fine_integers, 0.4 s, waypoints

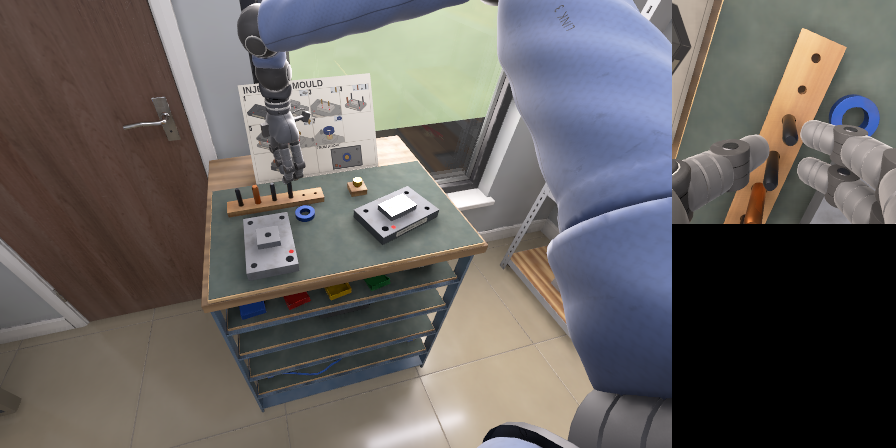R 881 -129 116, 0 0 -100, -97 -26 0, 22, tips 0 -23 176, 15 22 178, -15 22 178. Camera 136 -30 618, 69 -22 -69, -31 -95 0
88065,-12869,11641,24939,-19081,4,2188,0,-2272,17641,1517,2165,17774,-1517,2167,17811

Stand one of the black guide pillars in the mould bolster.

88116,-12943,8196,24854,-19191,-18,814,0,-1429,17642,1517,1517,17778,-1517,1355,17818
